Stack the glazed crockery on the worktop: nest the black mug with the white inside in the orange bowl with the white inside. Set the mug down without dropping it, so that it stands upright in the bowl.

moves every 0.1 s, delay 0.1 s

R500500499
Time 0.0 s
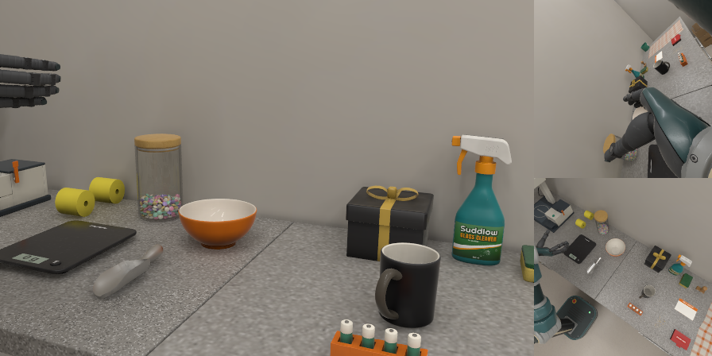C514 R410505448536503593593511464096t515488623i521606624m504606625r487607622l472604602e422447398

R505501497499501500500
R515504494498502501500
R527507490496503503500e526499502
R539511486494504504500e538501503
R546513484493505504500e545502503
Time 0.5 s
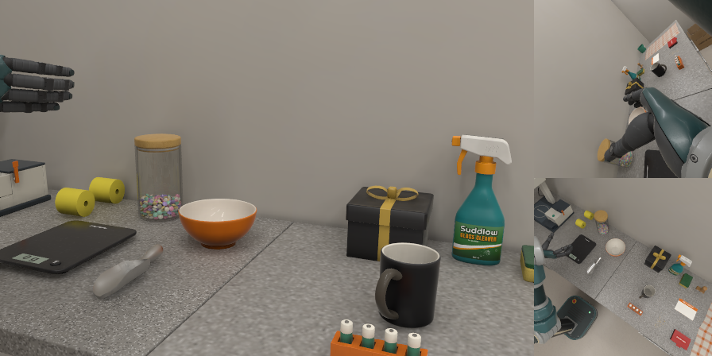C514 R420508445539510592591511460096t515488623i521606624m504606625r487607622l472604602e431447399

R548513483493505504500e548504501
R548513484493506504500e545502495
R547514484493506504500e531492482
R547514484493506504500e519483473
R546513483493506504500e524488475
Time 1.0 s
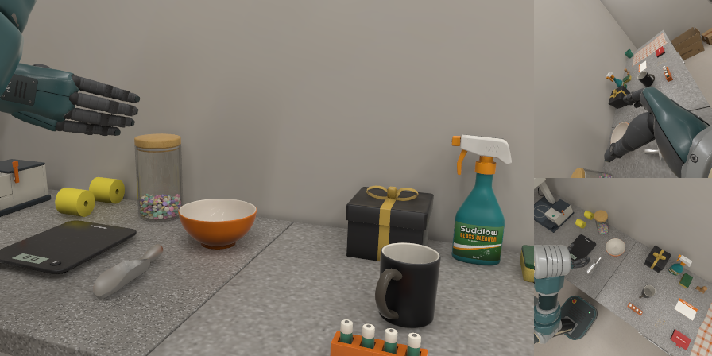C514 R446516436546524586586512450096t515488623i521606624m504606625r487607622l472604602e450444393

R547514484492506504500e536497480
R548516485492506505500e543504481
R548515485492506505500e544506479
R547514485493505504500e546510477
R546514485493505504500e548514474
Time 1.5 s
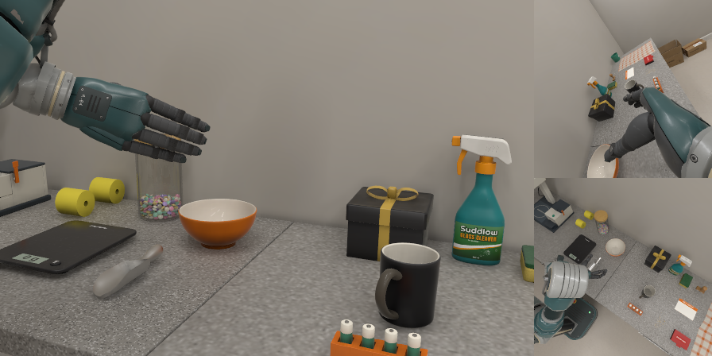C514 R472525428551539577580512441096t515488623i521606624m504606625r487607622l472604602e471446382

R547515485492506504500
R547515486492506504500e543518468
R547515487493505504500e553533463
R547515487493505504500e560548457
R548516486493506504500e554555454
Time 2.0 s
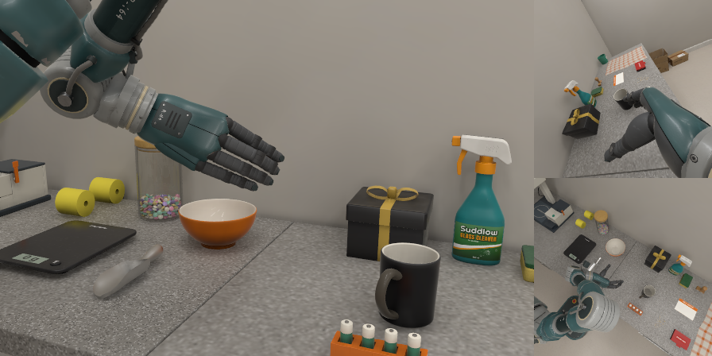C514 R498534420554554565573509432096t515488623i521606624m504606625r487607622l472604602e498460363

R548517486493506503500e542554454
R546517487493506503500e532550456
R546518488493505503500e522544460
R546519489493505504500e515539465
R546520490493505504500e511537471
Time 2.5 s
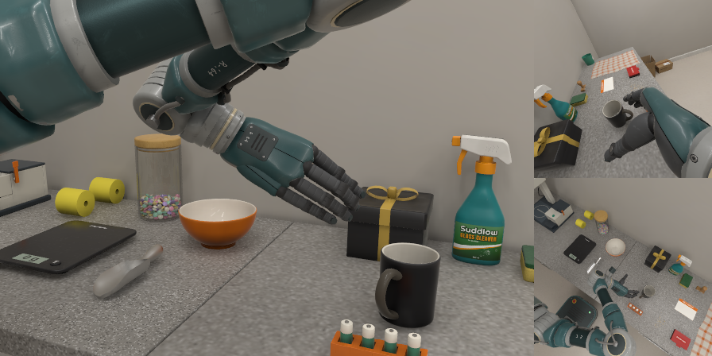C514 R523545413555566551565504425096t515488623i521606624m504606625r487607622l472604602e514485342

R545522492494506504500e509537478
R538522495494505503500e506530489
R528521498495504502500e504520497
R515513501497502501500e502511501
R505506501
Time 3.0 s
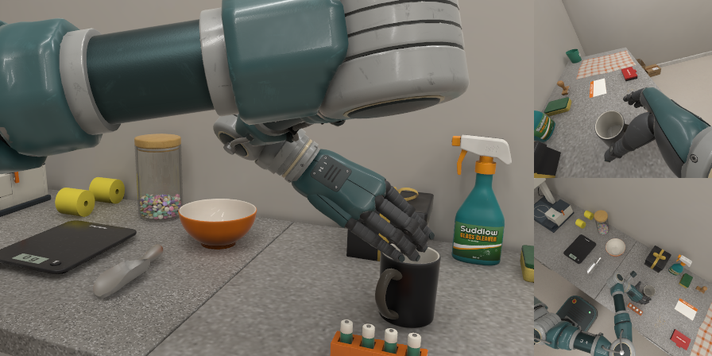C514 R541556410555574540559500419096t515488623i521606624m504606625r487607622l472604602e517497337

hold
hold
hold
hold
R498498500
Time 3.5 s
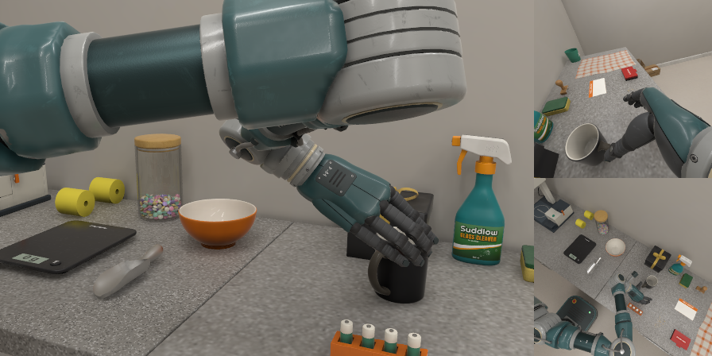C514 R542557410555573540559500419096t515488623i521606624m504606625r487607622l472604602e517498337

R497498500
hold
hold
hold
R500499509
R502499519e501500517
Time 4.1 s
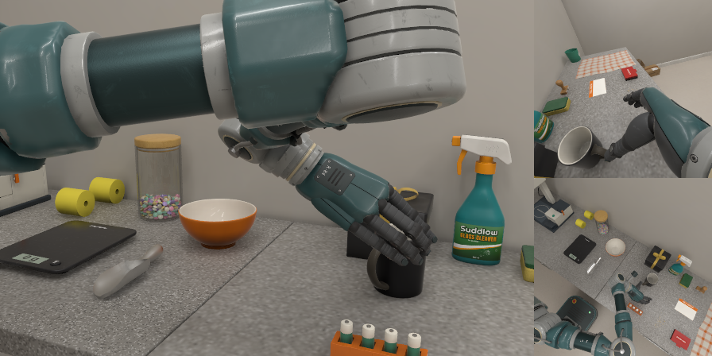C514 R541556410555573540559500419096t515488623i521606624m504606625r487607622l472604602e517497339

R504499533
R505500540
R504499539
R503499529
R501498515
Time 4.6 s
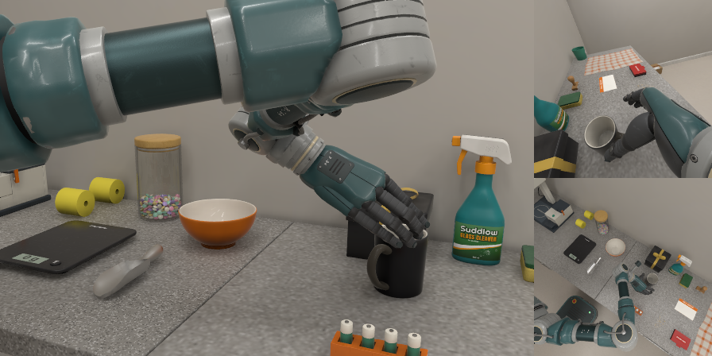C514 R544556428555573540559499419096t515488623i521606624m504606625r487607622l472604602e515495356

hold
hold
hold
hold
hold
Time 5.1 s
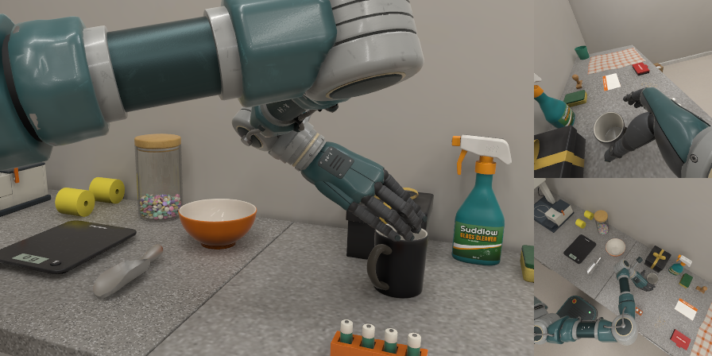C514 R545556430555573540559499419096t515488623i521606624m504606625r487607622l472604602e515495357

R502506502
R506513504
R509519507
R510522508t500502501i500498501m500497500r500497500l500498501
R510520508t500504501m500499500
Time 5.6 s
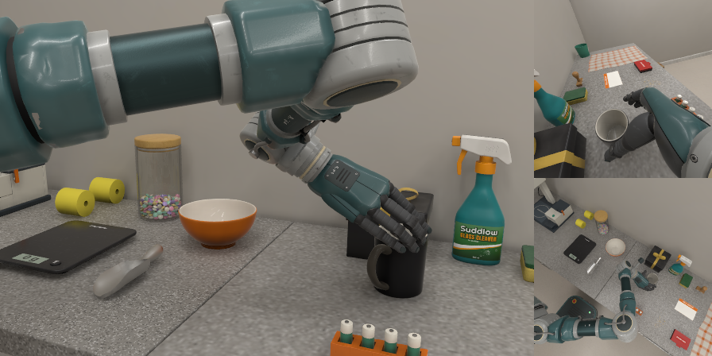C514 R549564433555573540559499419096t515488623i521605624m504606625r487606622l472604602e515497361

R509516507t500513503i500493502m500496500r500495500l500496502
R506511505501500500500t500502501i500497501m500496500l500498501
R504508503t500505500i500492500m500490500r500492500l500495503
R502504502t500507499i500490499m500488500r500488500l500495503
Rt500510499i500490499m500488500r500488500l500495503
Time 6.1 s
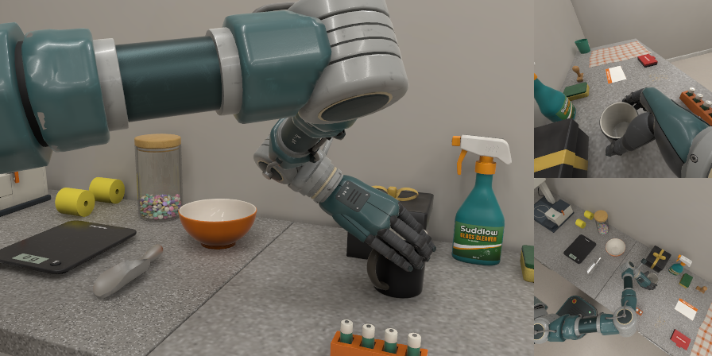C514 R553570436555573540559500419082t515498625i521594626m504596625r488596622l472598606e514500365

Rt500510500i500491500m500495500r500495500l501492503
Rt500511501i500496501r500499500l501495502
Rt501529500i500488502m500494500
Rt503542495i499481500m500490499
R498497498i499479500m500488499
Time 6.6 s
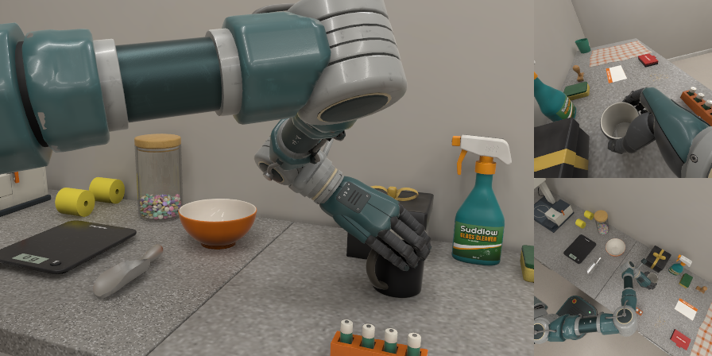C514 R552570436555573540559500419072t515506625i521592626m504593625r488590622l473591609e514500365

R496490497t502540493i499475499m500484499r500497500l500498501
R491480497500499500500
R480468502500496500500
R470463507500491500500i500475498m501484498r500494500
R462466513500486500500
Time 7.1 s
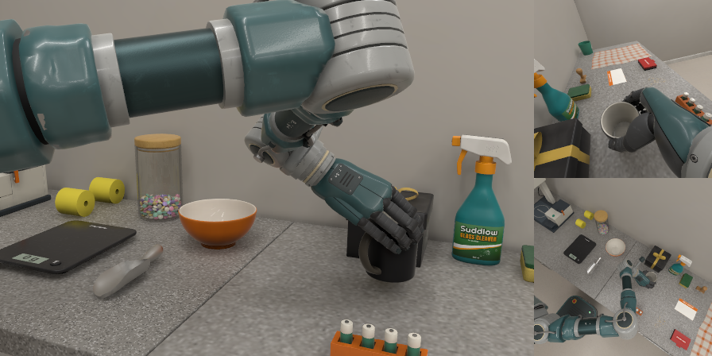C514 R545559437552573544564500423071t515506625i521592626m503593626r487588622l473589609e514496361

R458473517500483500500
R457479521500481499500
R456483524500480499500
R456487526500480500500
R456489526500480500500e495491511
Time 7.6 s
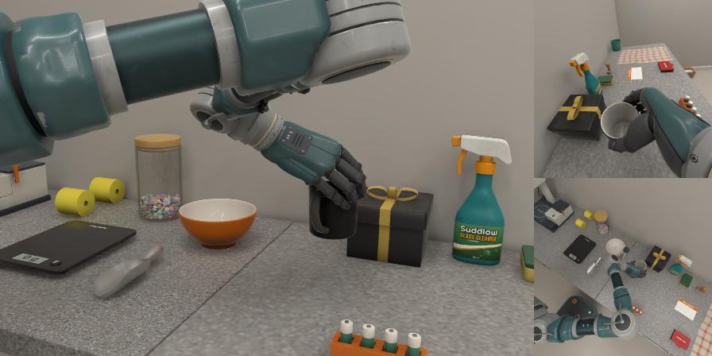C514 R523549449535574558586500449071t515505625i521591626m504592625r487587622l473589609e513491363

R457491527500481500500t503541493m501486499e494491514
R457493528500481500500e494493515
R457495529500480500500e493496517
R457496529500480500500e493495516
R458497530500480500500
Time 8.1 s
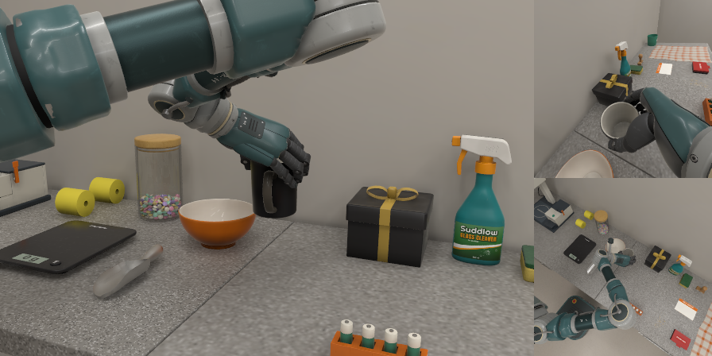C514 R500546465513574566598500482071t515505625i521591626m504592625r487587622l473589609e509487372

R459498532501481500500
R461501534501482500500
R463503534500484500500
R470504529500490500500
R479504523e487501523
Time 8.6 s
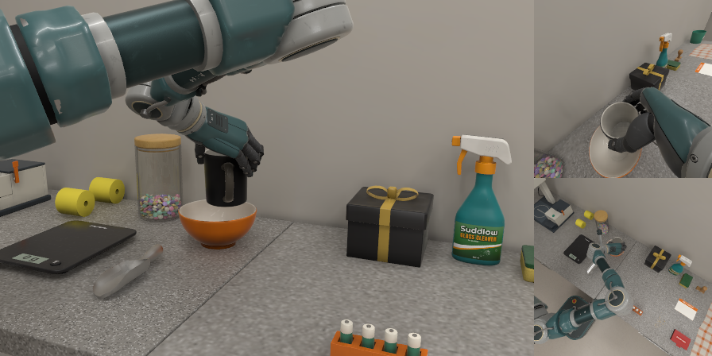C514 R481548483493574567599500511071t515505625i521591626m504592625r487587622l473589609e503488384

R489502513e491499514
hold
hold
hold
hold
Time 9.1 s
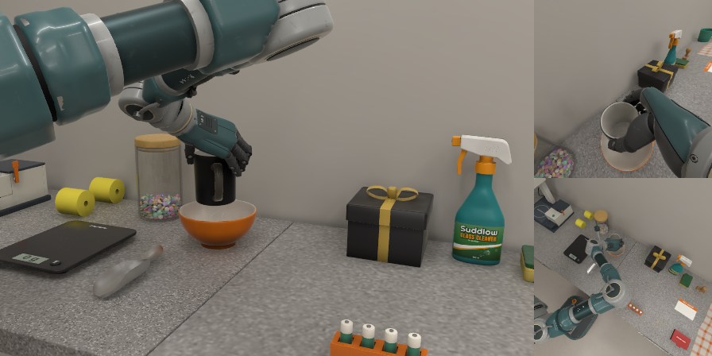C514 R479549486493573567599500511071t515505625i521591626m504592625r487587622l473589609e501488388

hold
R499508501
R501516503499500501500
R501524503498500501500
R501525503498500501500
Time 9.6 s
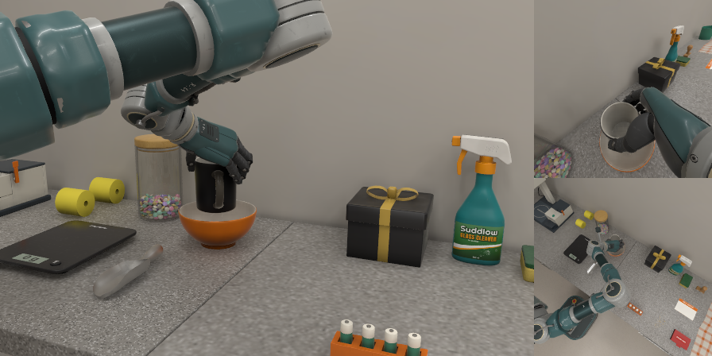C514 R479555487492574566599501511071t515505625i521591626m504592625r487587622l473589609e501491390

R499523501
R499517500t504541493
R499512499
R499510499
R499507499
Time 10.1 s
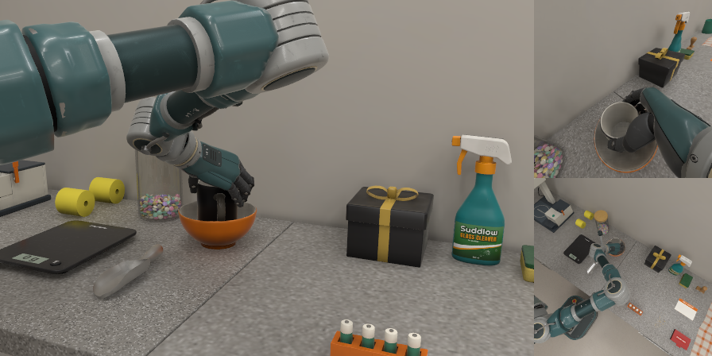C514 R479564488492575566599502511071t516505625i521591626m504592625r487587622l473589609e500496392

R499505499
R499504499
R499503499
hold
hold
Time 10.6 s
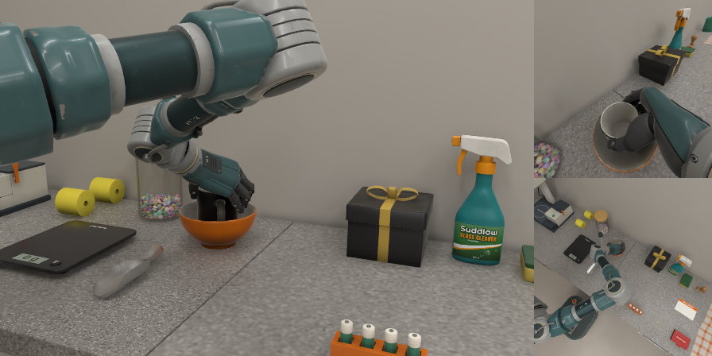C514 R480567488492575566599502511071t517505625i521591625m504592625r487587622l473589609e500497392

Rt501541493i499476499r500498500
hold
R498501500t500532496i499482500m500489499
Rt500511500i500494500m500496500r500499500
Rt500499500i501500500m500501500r500501500l500501500
Rt500499500i500501500
Rt500499500i500502500m500502500r500502500l500502499
Rt500499500i500502500m500502500r500503500l500503499
Rt500494500i500506500m500506500r500507500l500508497
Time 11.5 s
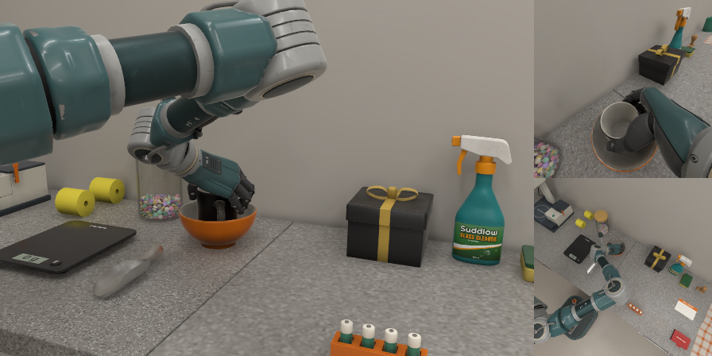C514 R479567488492575565599502511077t516502625i521593625m504594625r487588622l473589609e500498393

Rt500490499i500508500m500508500r500512500l500510496
Rt499492499m500506500l500508496
Rr500508500l499506497
R499498499t499498500r500503500
R500493496
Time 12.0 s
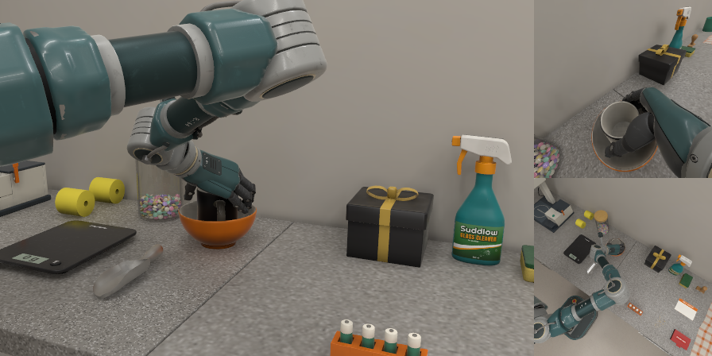C514 R479567488492575566599502511094t516493624i521602625m504602625r487602622l473598606e500498393

R500487492
R500479487e506485487
R500473482t500497499i500503499m500503500r500503500l500504498
R502465477t500496499i500504499m500505500r500505500l500505497
R502461474
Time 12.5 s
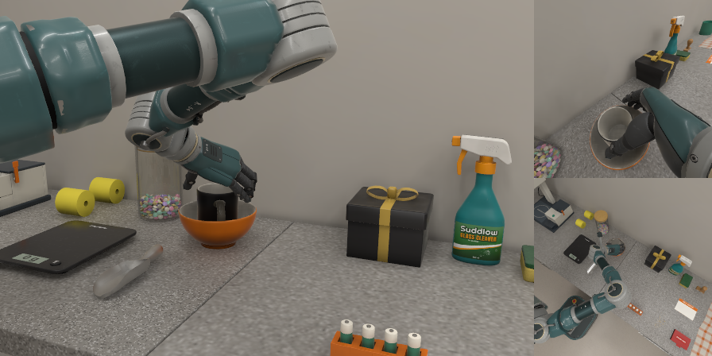C514 R480557482492575566599502511096t515491624i521603625m504603626r487604622l472601604e504490385

R502459473
R502461474
R501468479l499502499
R501478485
R499489493
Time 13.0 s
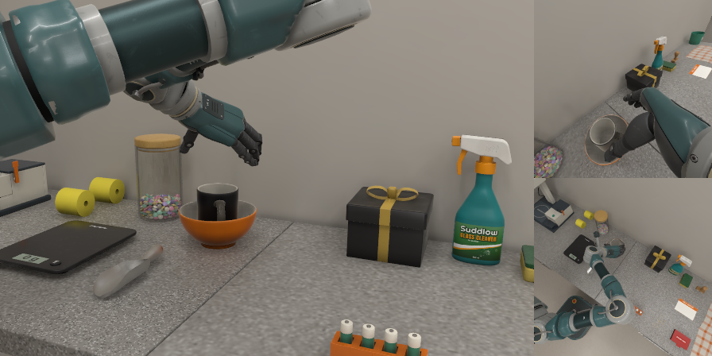C514 R482539469491575566599502511096t515488623i521606624m504606626r487607622l472603603e508484371

R499496497
hold
hold
hold
hold
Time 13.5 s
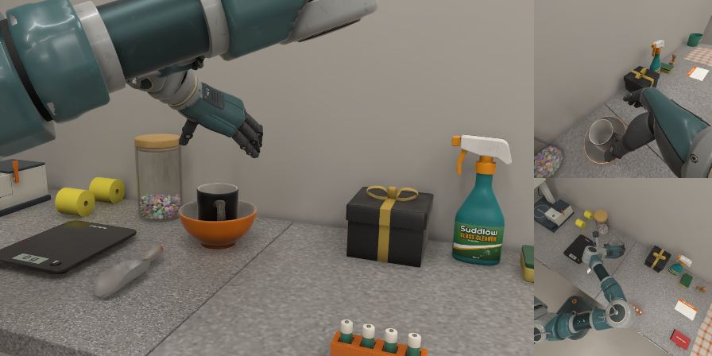C514 R482537468491575566599502511096t515488623i521606624m504606626r487607622l472604602e508483370

hold
hold
hold
hold
hold
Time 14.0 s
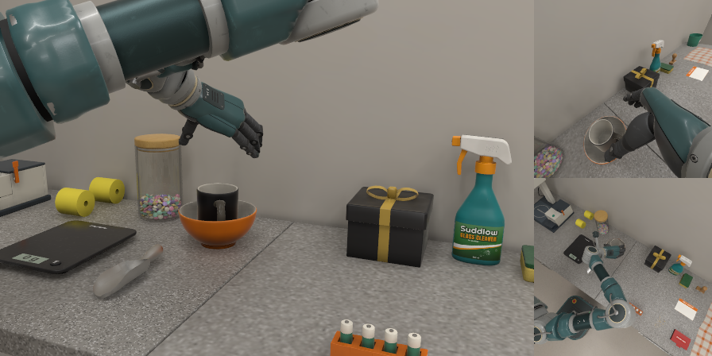C514 R482537468491575566599502511096t515488623i521606624m504606626r487607622l472604602e508483370

done
